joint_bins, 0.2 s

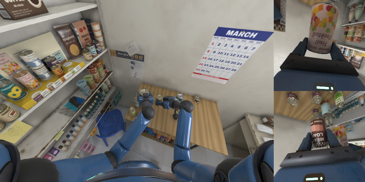R joints 12 2 122 36 -85 -39, 548 -180 290, 63 47 -62, -59 81 0, 52. L joints -44 12 110 -45 -70 40, 573 -55 345, 92 3 -39, -3 100 0, 74. Torso joints 800. Base. Head 0 49. Camera 109 0 903, 66 0 -75, 0 -100 0

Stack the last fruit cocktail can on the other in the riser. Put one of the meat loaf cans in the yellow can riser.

112 143 139 107 118 162 114 130 132 149 121 102 117 174 128 128 128 128 128 128
